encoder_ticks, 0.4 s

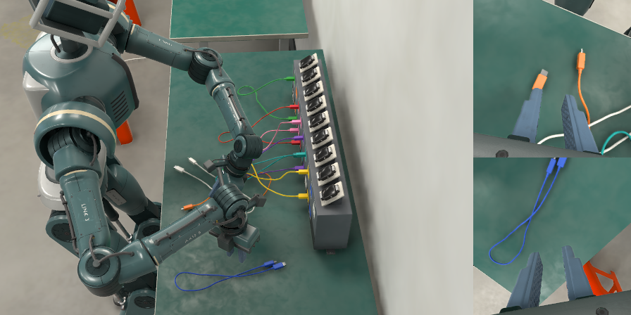R joints 38 71 -35 110 79 -96 -25, 405 -371 177, 4 6 -100, 83 -56 0, 24. L joints 70 -5 -93 65 99 -86 -102, 350 -108 74, -46 -7 -88, -16 99 0, 24. Torso joints 445. Base. Camera 408 -1256 1427, 0 69 -72, 100 -3 -2
2480,2854,1647,3304,2947,960,1768,24,2839,1989,994,2786,3179,1067,888,24,445,0,0,2048

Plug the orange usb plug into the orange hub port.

2479,2854,1647,3303,2946,962,1768,24,2825,1905,956,2693,3175,1048,767,24,445,0,0,2048
